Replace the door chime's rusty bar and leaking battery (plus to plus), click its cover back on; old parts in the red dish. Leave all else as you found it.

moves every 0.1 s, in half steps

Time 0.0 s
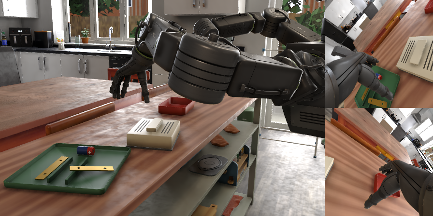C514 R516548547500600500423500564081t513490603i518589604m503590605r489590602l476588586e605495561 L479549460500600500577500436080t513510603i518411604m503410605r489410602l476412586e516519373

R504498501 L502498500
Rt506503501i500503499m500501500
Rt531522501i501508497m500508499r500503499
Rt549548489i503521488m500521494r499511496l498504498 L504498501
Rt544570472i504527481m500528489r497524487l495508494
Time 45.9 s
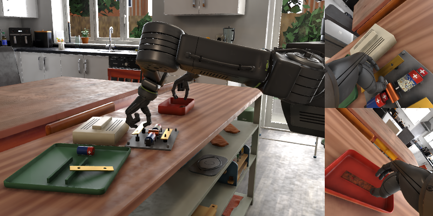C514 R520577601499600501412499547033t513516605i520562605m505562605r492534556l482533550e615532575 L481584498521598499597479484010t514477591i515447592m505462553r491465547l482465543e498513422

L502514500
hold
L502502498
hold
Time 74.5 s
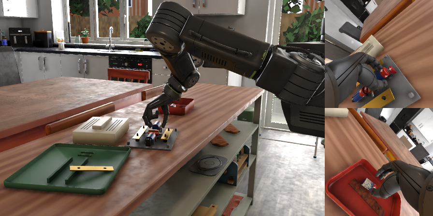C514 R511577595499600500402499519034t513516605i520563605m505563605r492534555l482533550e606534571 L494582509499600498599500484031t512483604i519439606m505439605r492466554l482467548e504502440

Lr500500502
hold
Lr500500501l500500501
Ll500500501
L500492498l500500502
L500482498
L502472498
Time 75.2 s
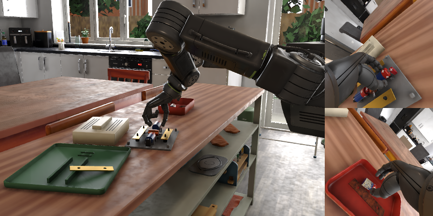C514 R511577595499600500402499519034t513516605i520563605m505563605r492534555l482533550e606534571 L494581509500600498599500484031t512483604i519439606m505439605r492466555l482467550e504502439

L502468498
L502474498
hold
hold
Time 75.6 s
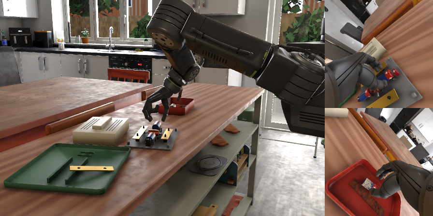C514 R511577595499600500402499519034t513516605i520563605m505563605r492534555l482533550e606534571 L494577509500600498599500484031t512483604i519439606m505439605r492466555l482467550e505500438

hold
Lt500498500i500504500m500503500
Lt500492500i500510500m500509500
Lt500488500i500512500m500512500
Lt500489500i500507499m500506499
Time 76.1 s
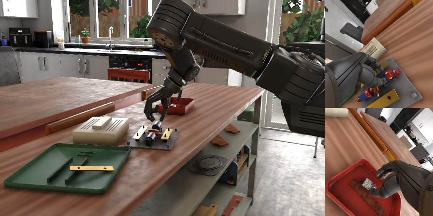C514 R511577595499600500402499519034t513516605i520563605m505563605r492534555l482533550e606534571 L494577509499600498599500484013t512474604i520449606m505448606r492466555l482467550e505500438

Lt500497500i500505499m500506499
Lt500497500m500503500
Lt501494498i500505499m500504499l501500499
Lt500499500i500501500m500501500l501500500
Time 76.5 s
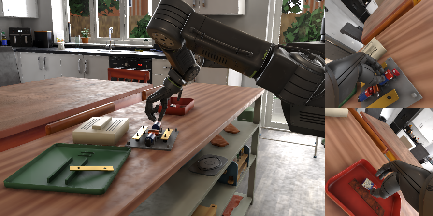C514 R511577595499600500402499519034t513516605i520563605m505563605r492534555l482533550e606534571 L494577509499600498599500484003t513469604i520453605m505452605r492466555l482467550e505500438

Lt501494498i500503499m500503499l500500499
Lt501487495i499505498m499507497r500500498l500500498
Lt500499500i500499500m500501500r499500500l499500500
Lt499505502i500497501m500497501r500500501l500500501
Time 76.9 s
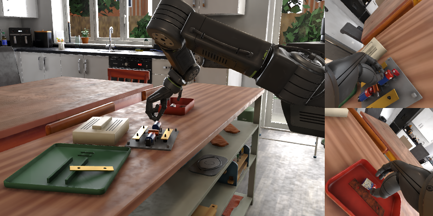C514 R511577595499600500402499519034t513516605i520563605m505563605r492534555l482533550e606534571 L494577509499600498599500484000t513464602i519454604m505455604r492466554l482467549e505500438

hold
hold
L501504496502502500500
L501512496502502498500
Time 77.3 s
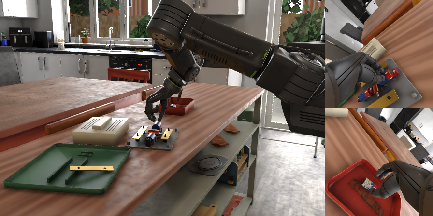C514 R511577595499600500402499519034t513516605i520563605m505563605r492534555l482533550e606534571 L494577509499600499599500483005t512469604i519452605m505452605r492466556l482467550e504500438

L501518496502502498500
L501522496
L501524496
L502528498t501500500m500500501e498512512
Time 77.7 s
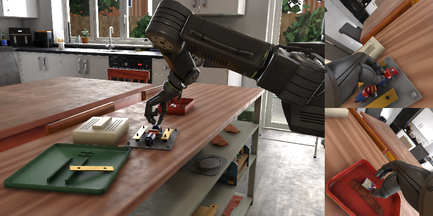C514 R511577595499600500402499519034t513516605i520563605m505563605r492534555l482533550e606534571 L494580508500600500598500482006t512470604i519452605m505451605r492466556l482467550e504501437

L500532498e498512512
L500534498i501500501m500501501
Lt501499500i501499500m500501500
Lt502494498i500502499m500504498r500500499l500500499
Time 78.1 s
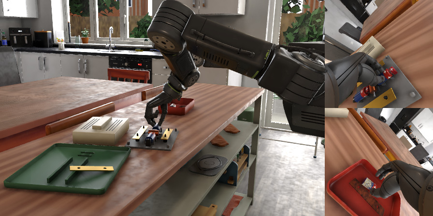C514 R511577595499600500402499519034t513516605i520563605m505563605r492534555l482533550e606534571 L494581509500600500598500483007t512470604i520451605m505449606r492466556l482467550e504502438

Lt502492498i499503499r500500497l501500498
hold
Ll501500498
Lr500500498
L501526496l500499499
hold
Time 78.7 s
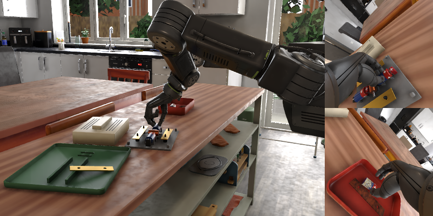C514 R511577595499600500402499519034t513516605i520563605m505563605r492534555l482533550e605534571 L494581509500600500599500483007t511470604i520451605m506449606r492466552l483467547e504502438

L501530496
L501532496
L501532496
hold
L501526496
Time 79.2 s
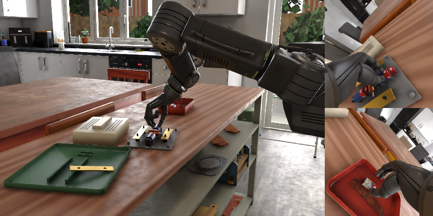C514 R511577595499600500402499519034t513516605i520563605m505563605r492534555l482533550e605534571 L494582509500600500599500483007t512470604i520451605m506449605r492466552l482466547e504503439

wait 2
L501516496t502493499i500503499
L501504496t501498499i500500499m500502499r500500501l500500501
L501482496t501503501i500496500m500499500r500500502l500501502
L501462496t501505500i500495500m500497499
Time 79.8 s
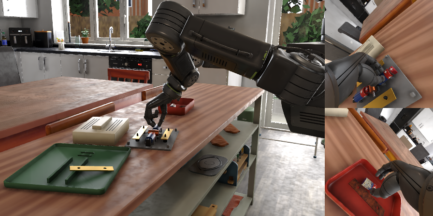C514 R511578595500600500402500519034t513516605i520563605m505563605r492534555l482533550e606534571 L494581508500600499598500483009t512471604i520450605m506449605r492466553l482467548e504502438

L502452498t500506501m500497500r500500502l500501502
L504458499t500503500r500500502e507478493
L502476498l500500501
hold
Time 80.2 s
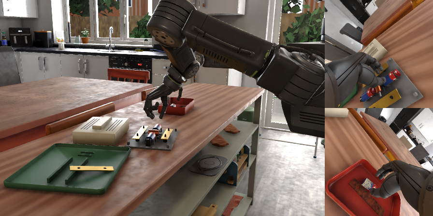C514 R511577595499600500402499519034t513516605i520563605m505563605r492534555l482533550e606534571 L494574508500600500598500483016t513475604i520446605m506447605r492466555l482467550e505498436

hold
hold
hold
L492496497t500503500i500497500m500497500
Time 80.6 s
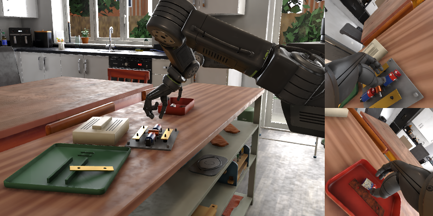C514 R511577595499600500402499519034t513516605i520563605m505563605r492534555l482533550e606534571 L494574508500600500598500483016t513475604i520446605m506447605r492466555l482467550e505498436

L478490497t500509500i500492500m500491500
L452484496t500514500i500486500m500486500
L428478495502498500500t500514500i500487500m500487500
L402474491t500509500
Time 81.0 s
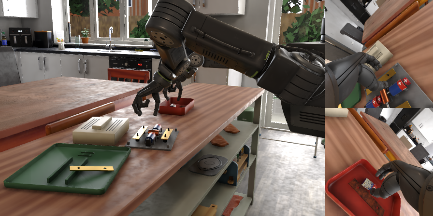C514 R511577595499600500402499519034t513516605i520563605m505563605r492534555l482533550e606534571 L484571508501600500599499483043t512488604i520433605m506433605r492466555l482467550e504499433

L386476491500496502500e492514485
L376486490e491520495
L376496492e486540500
L384508491502498502500
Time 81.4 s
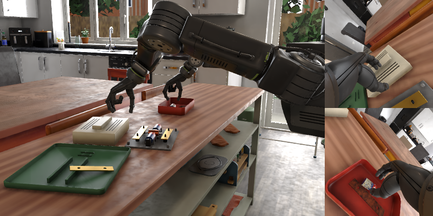C514 R511577595499600500402499519034t513516605i520563605m505563605r492534555l482533550e606534571 L462569507501600499599499485047t512491604i520431605m506431605r492466555l482467550e502503431

L400514491502496502500
L426514492
L454510494
L478504497
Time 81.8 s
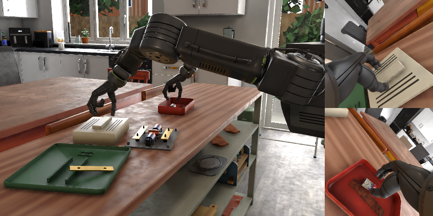C514 R511577595499600500402499519034t513516605i520563605m505563605r492534555l482533550e606534571 L449572505500600500599500486047t512491604i520431605m506431605r492466555l482467550e500509433

hold
hold
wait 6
L504498501
hold
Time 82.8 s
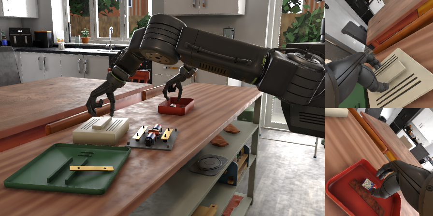C514 R511577595499600500402499519034t513516605i520563605m505563605r492534555l482533550e606534571 L448572505500600500599500486047t512491604i520431605m506431605r492466555l482467550e500509433

hold
hold
L502506498
L502512500
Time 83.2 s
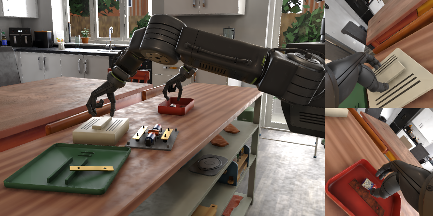C514 R511577595499600500402499519034t513516605i520563605m505563605r492534555l482533550e606534571 L449572505500600500599500486047t512491604i520431605m506431605r492466555l482467550e500509433

L502524500e494528503
L500532500
L500532498
L500524498
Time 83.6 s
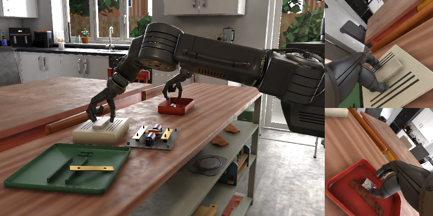C514 R511577595499600500402499519034t513516605i520563605m505563605r492534555l482533550e606534571 L448578506500600500599500486047t512491604i520431605m506431605r492466555l482467550e499513433

R502498498 L502510498
hold
hold
Lt500496500i500503500m500503500
Lt500494500i500505500m500505500
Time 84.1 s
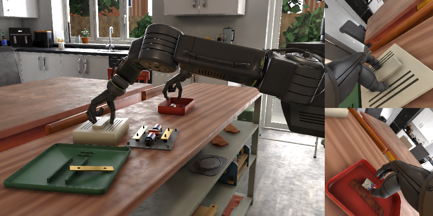C514 R511577595499600500402499519034t513516605i520563605m505563605r492534555l482533550e606534571 L448579506500600500599500486045t513489604i520432605m506432605r492466555l482467550e499514433

Lt500494500i500505500
Lt500495500i500505500m500505500
Lt500496500i500505500m500505500
Lt500496500i500505500m500505500
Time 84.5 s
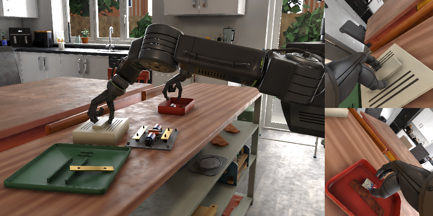C514 R511577595499600500402499519034t513516605i520563605m505563605r492534555l482533550e606534571 L448579506500600500599500486032t513483605i520438605m506438605r492466555l482467550e499514433

Lt500496500i500505500m500505500
Lt500496500i500505500m500505500
Lt500499500i500501500m499500500
Lt501492498i500502499m499503499r500500499l500500499
Lt501485497i499505499m499505498r500500497l500500498
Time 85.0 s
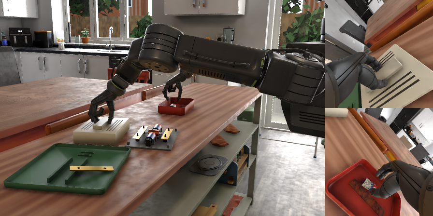C514 R511577595499600500402499519034t513516605i520563605m505563605r492534555l482533550e606534571 L448579506500600500599500486028t513482604i520441605m505441605r492466555l482467550e499514433

L502500498t502481495i499508498m500508497l501500498
Ll501500498
Lt501482495i499510498m500510497r500500498l501499498
Lr500500498
Lr500500498l500500498
Lr500500498l500500498
hold
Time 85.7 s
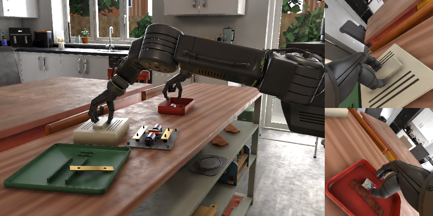C514 R511577595499600500402499519034t513516605i520563605m505563605r492534555l482533550e606534571 L448579506500600500599500486026t513480604i520441605m505441605r492466550l482467545e499514433

L502498498r499500498l500500498
L502492498
L502484498
L502470500r500499499l500499499
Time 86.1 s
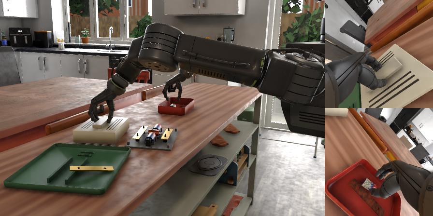C514 R511577595500600500402499519034t513516605i520563605m505563605r492534555l482533550e606534571 L448577506500600500599500486026t513480604i520441605m505441605r491466549l482467544e499514433

L502462500
L502462498
L502470498
Lr500499499l500499499
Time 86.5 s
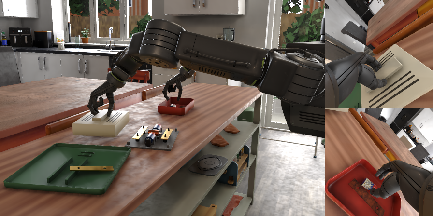C514 R511577595499600500402499519034t513516605i520563605m505563605r492534555l482533550e606534571 L448572506500600500599500486026t513480604i520441605m505441605r492465548l482466543e500512432

hold
hold
L510490497
L521482495
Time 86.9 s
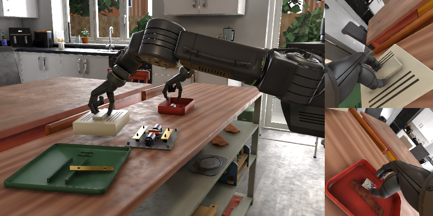C514 R511577595499600500402499519034t513516605i520563605m505563605r492534555l482533550e606534571 L449571506500600500599500486026t513480604i520441605m505441605r492465547l482465543e500511432

L542468489
L562462486500502500500
L589464482e507468465
L608474478500504498500e509466465
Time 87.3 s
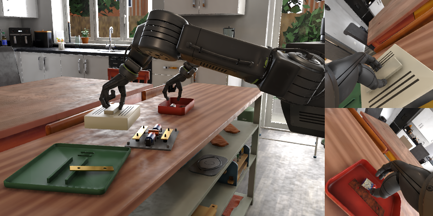C514 R511577595499600500402499519034t513516605i520563605m505563605r492534555l482533550e606534571 L461565503499600500599501485026t513480604i520441605m505441605r492465547l482465543e500507426

L621486474e508470467
L622496474500504498500e513464476
L618504475e514464486
L608512476500504500500e514466498
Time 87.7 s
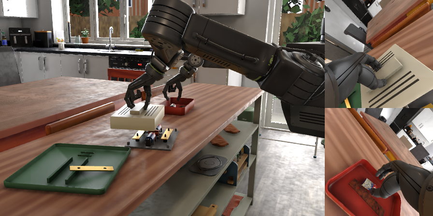C514 R511577595500600500402499519034t513516605i520563605m505563605r492534555l482533550e606534571 L482564499499600501599501483026t513480604i520441605m505441605r492465547l482465543e503500421

L585520481e513472508
L558528488e506484515
L533536492e500500518
L515540496
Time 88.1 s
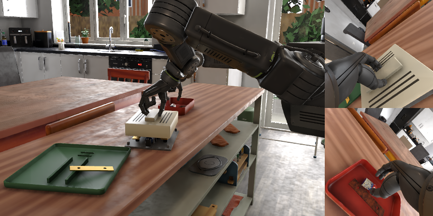C514 R511577595499600500402499519034t513516605i520563605m505563605r492534555l482533550e606534571 L492570497499600501598501482026t513480604i520441605m505441605r492465547l482465543e504497422

L506536499
L502530498
L502522498
L502518498
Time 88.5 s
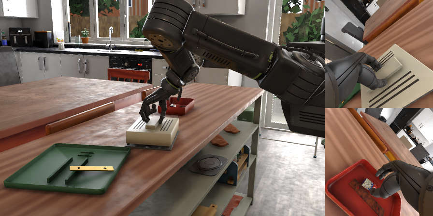C514 R511577595499600500402499519034t513516605i520563605m505563605r492534555l482533550e606534571 L492576497499600501598501482026t513480604i520441605m505441605r492465547l482465543e503500424

L502510498
hold
hold
hold
L502502498
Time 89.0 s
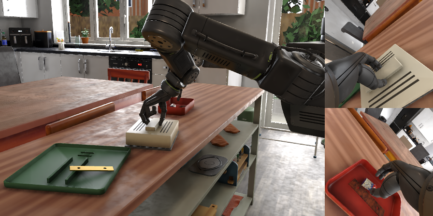C514 R511577595499600500402499519034t513516605i520563605m505563605r492534555l482533550e606534571 L492577497499600501598501482026t512480604i520441605m505441605r492465547l482465543e502500424

L502508498
L502512498
L502514500
L502520500
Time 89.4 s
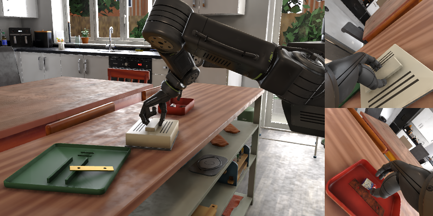C514 R511577595499600500402499519034t513516605i520563605m505563605r492534555l482533550e606534571 L492577497499600501598501482026t512480604i520441605m505441605r492465547l482465543e502501424

L502522498
L502522498
hold
L502514498
L502506498
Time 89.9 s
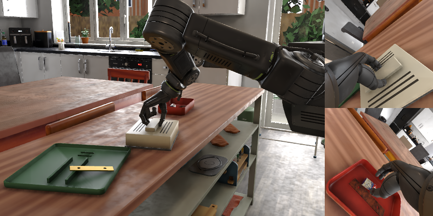C514 R511577595499600500402499519034t513516605i520563605m505563605r492534555l482533550e605534571 L492578497499600501598501482026t512480604i520441605m505441605r492465547l482465543e502501424

L502498498
L502490498
Le504490503
hold
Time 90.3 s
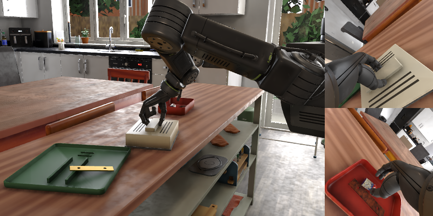C514 R510577595500600500402500519034t513516605i520563605m505563605r492534555l482533550e606534571 L492577497500600501598501482026t512480604i520441605m505441605r492465547l482465543e502501424

L504492499500500500500
hold
hold
hold
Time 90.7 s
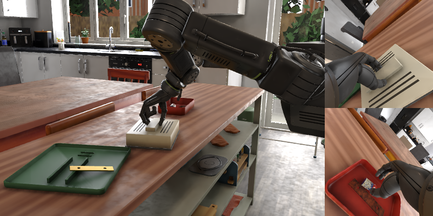C514 R511577595499600500402499519034t513516605i520563605m505563605r492534555l482533550e606534571 L492577497500600501598500482026t512480604i520441605m505441605r492465547l482465543e503500424

L500498500
L502500500
L502500498
L502498498
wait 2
L502498498t501491498i500504499m500505499
Lt501500500i500501500m500501500
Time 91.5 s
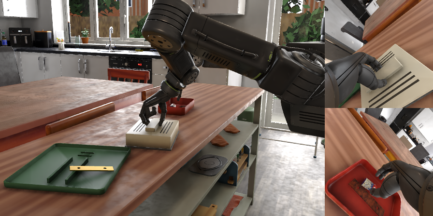C514 R511577595499600500402499519034t513516605i520563605m505563605r492534555l482533550e606534571 L492577497500600501598501482028t513482604i520441606m505441606r492465547l482465543e502500424

Lt500501500i500499500m500499500
Lt500501500i500498500m500498500
Lt500502500i500498500m500498500
Lt500503500i500497500m500497500
Lt500505500i500495500m500495500r500500502l500501503
Lt500504500r500501503
